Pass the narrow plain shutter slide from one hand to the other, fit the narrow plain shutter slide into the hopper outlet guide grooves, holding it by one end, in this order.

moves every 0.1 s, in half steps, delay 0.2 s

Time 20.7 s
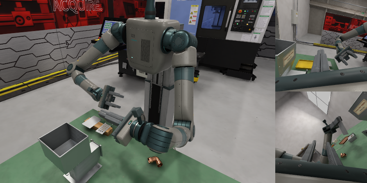C529 R481602408559471425472580447040e387606522 L464597377420510559555471579000e558634398

L467528469477498527500
L480532480485498517500
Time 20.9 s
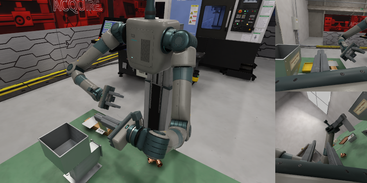C529 R481602408559471425472580447040e387606522 L460598374419506558557484581000e554634398

L491528489
hold
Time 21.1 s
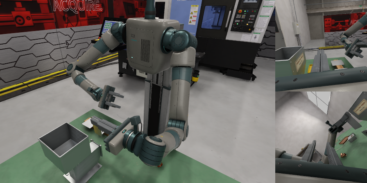C529 R481602408559471425472580447040e387606522 L457601371418503557557495582000e551635399

hold
hold
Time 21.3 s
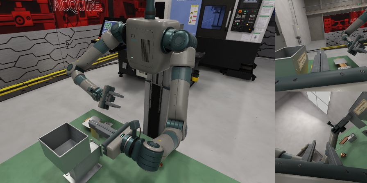C529 R481602408559471425472580447040e387606522 L456603369418502557557499582000e550635399

L499500503
hold
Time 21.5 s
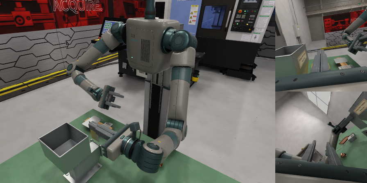C529 R481602408559471425472580447040e387606522 L456604369418502557557499582000e550635400

hold
L502500503
L502504503
L502508503499500503500
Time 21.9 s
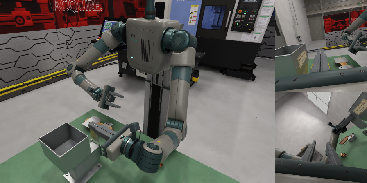C529 R481602408559471425472580447040e387606522 L456605369418502557557499582000e550635400

L502512503
L501512502
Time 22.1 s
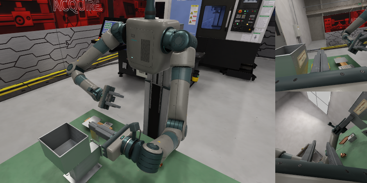C529 R481602408559471425472580447040e387606522 L456605369418502557557499582000e550635400

L501512502
L500508500
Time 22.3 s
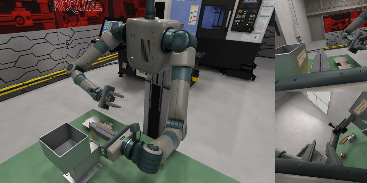C529 R481602408559471425472580447040e387606522 L456606369418502557557500582000e551635400

L500506500
L500506500
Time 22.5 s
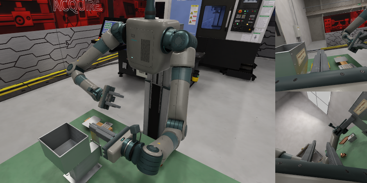C529 R481602408559471425472580447040e387606522 L456607369418501557557500582000e551636401

L501508502
L502510503
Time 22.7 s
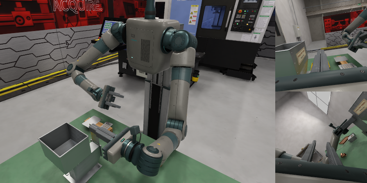C529 R481602408559471425472580447040e387606522 L456608369418501557557500582000e551636401

L501510504
L499506503
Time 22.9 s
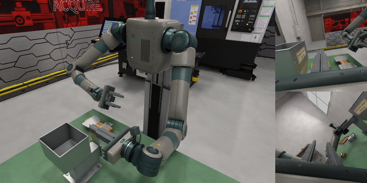C529 R481602408559471425472580447040e387606522 L456608369418501557557500582000e551636401

hold
hold
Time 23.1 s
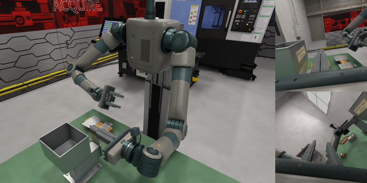C529 R481602408559471425472580447040e387606522 L456609369418501557557500582000e551636401

hold
L499510503
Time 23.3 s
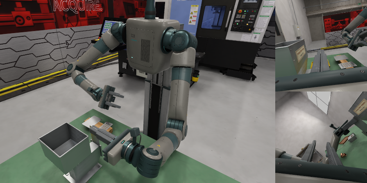C529 R481602408559471425472580447040e387606522 L456610369418501557557500582000e551636401

L499524503e493504507
L501540504e495506511
L502550503e496506512
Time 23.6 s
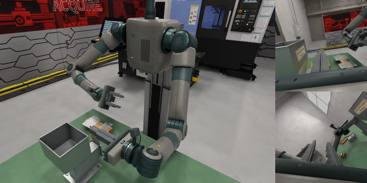C529 R481602408559471425472580447040e387606522 L456610369418501557557500582000e551636401

L499552503e498506511
L499548503e499504510
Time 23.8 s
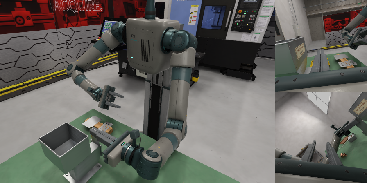C529 R481602408559471425472580447040e387607522 L456613369418501557557500582000e551636402

L499538503e499502506
L499526503e498502504
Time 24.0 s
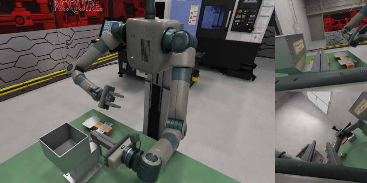C529 R481602408559471425472580447040e387606522 L456617369418501557557500582000e551637403

L499516503
hold
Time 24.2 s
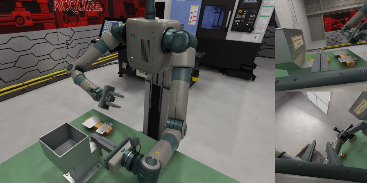C529 R481602408559471425472580447040e387606522 L456620369418501557557500582000e551637404

hold
hold
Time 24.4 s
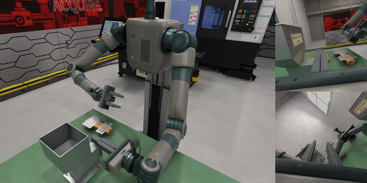C529 R481602408559471425472580447040e387606522 L456622369418501557557500582000e551637404

hold
L501498502
hold
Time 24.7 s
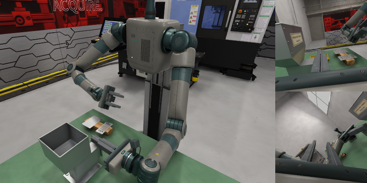C529 R481602408559471425472580447040e387606522 L456622369418501557557500582000e551637404

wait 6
L501498502500500500532
hold
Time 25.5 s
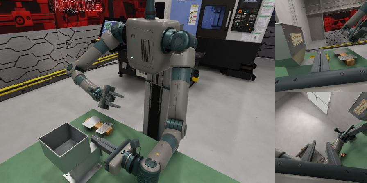C529 R481602408559471425472580447040e387607522 L456622369418501557557500582000e551638404

hold
hold
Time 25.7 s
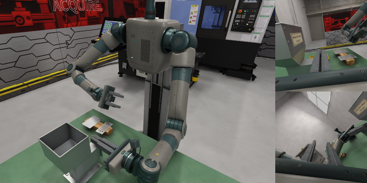C529 R481602408559471425472580447040e387607522 L456622369418501557557500582020e551638405

L506496498
L523492487
L548488471
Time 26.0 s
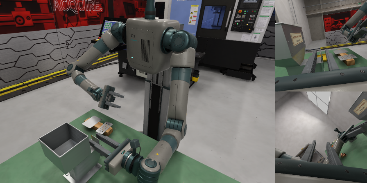C529 R481602408559471425472580447040e387607522 L456622369418501557557500582032e551638405

L576480452
L594474440e561474447
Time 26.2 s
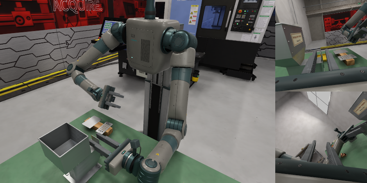C529 R481602408559471425472580447040e387607522 L457622369418501557557500582032e552637404

L591472442e569468445
L574476453e560472453
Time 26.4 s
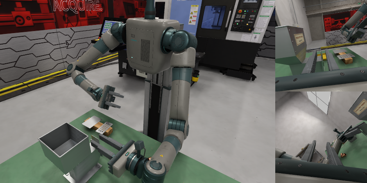C529 R481602408559471425472580447040e387607522 L461621366417501556556500583032e555636402

L546484472
hold
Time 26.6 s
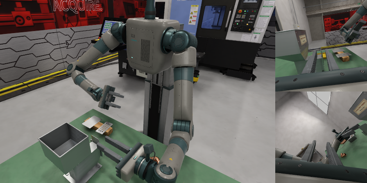C529 R481602408559471425472580447040e387607522 L469619360417502556556500583032e560634398

hold
hold
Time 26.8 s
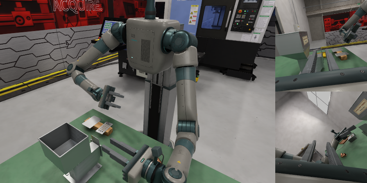C529 R481602408559471425472580447040e387607522 L474618357418502557557500582032e564633395

hold
hold
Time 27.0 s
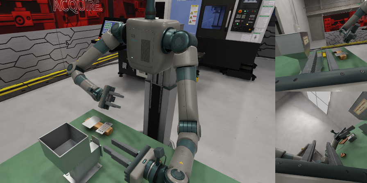C529 R481602408559471425472580447040e387607522 L474617357418501557557500582032e565632394

hold
L501498502
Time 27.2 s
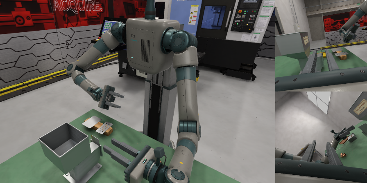C529 R481602408559471425472580447040e387607522 L474617357418501557557500582032e565632394

hold
hold
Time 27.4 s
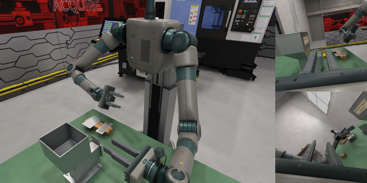C529 R481602408559471425472580447040e387607522 L474617357418501557557500582032e565632394

hold
hold
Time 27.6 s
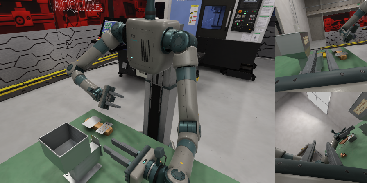C529 R481602408559471425472580447040e387607522 L475617357418501557557500582032e565632394

hold
hold
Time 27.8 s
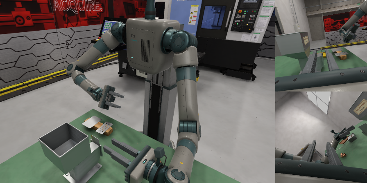C529 R481602408559471425472580447040e387607522 L475617356418501557557500582032e565632394

done
